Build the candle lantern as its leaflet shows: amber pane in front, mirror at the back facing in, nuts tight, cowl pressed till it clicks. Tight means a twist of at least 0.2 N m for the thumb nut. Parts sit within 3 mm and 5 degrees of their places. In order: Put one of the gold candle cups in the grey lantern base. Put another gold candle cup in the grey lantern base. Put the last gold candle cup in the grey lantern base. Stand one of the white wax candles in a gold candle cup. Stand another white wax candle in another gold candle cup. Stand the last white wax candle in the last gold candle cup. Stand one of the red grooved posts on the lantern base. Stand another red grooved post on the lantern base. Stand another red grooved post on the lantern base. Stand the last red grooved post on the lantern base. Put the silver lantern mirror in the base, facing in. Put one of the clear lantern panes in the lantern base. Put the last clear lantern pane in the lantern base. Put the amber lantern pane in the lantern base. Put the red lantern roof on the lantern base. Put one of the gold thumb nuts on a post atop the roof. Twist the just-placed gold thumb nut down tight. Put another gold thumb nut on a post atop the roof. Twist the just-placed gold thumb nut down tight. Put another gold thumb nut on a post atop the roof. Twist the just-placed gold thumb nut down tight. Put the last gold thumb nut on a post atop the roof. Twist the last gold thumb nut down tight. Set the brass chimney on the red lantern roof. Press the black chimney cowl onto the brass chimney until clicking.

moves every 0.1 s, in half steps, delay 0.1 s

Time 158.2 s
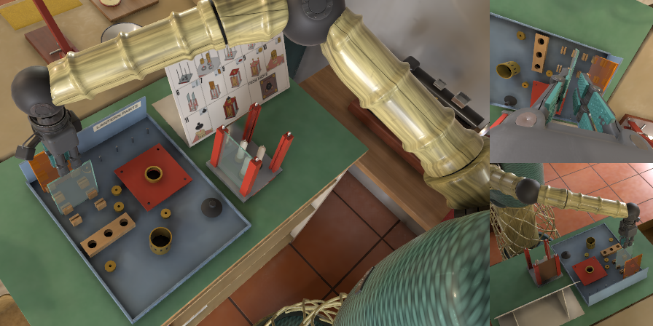C558 R434715369500600500432500573018e545619399

hold
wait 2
R501520496
R503540495502500500500
R503548495
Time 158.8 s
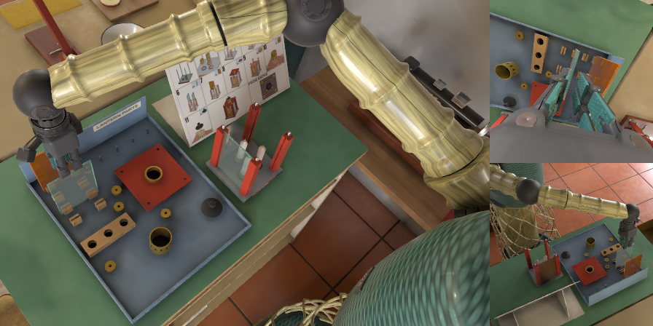C558 R435718368500600500432500573018e545620399

R501546496e493524504
R500544498e494528507
R500540500
R500528498
